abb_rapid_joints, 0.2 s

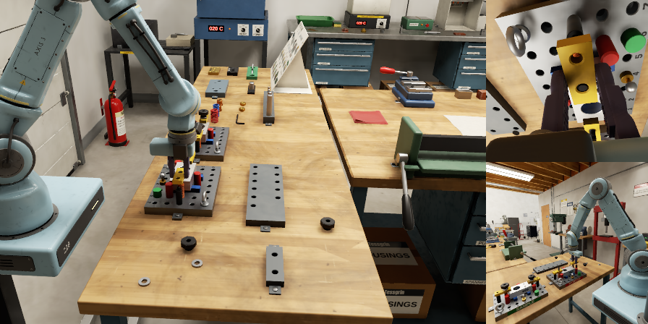R joints -35 25 -21 127 7 36 83, 432 121 89, 0 -1 -100, -100 0 0, 24. Torso joints 569. Base. Camera 617 -812 600, -4 89 -45, 100 5 2
MoveAbsJ [-35.2,25.0,-20.7,126.7,6.8,35.6,83.2], vmax, fine, tool0;
g_MoveTo 23.7;
Set_torso [568.7];
Set_base [0.0,0.0,0.0];

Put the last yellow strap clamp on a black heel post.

MoveAbsJ [-34.8,25.6,-20.3,126.9,7.6,34.7,83.0], vmax, fine, tool0;
g_MoveTo 0.0;
Set_base [0.0,-0.1,0.0];
